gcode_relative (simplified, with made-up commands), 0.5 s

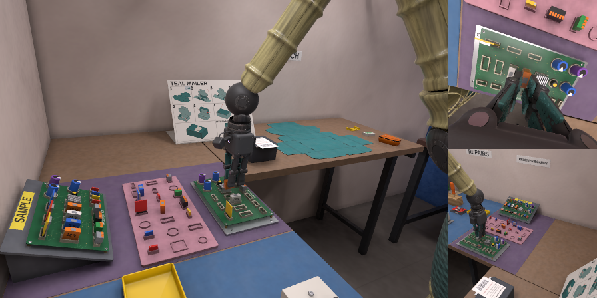R 592 -342 77, 1 0 -100, 42 -91 1, 11. Base. Camera 651 370 448, -3 -93 -37, -100 1 6

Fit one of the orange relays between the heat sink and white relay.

G91 G1 X-5.6 Y-6.3 Z-21.6 A0.2 B-0.1 C-0.2 S0.0
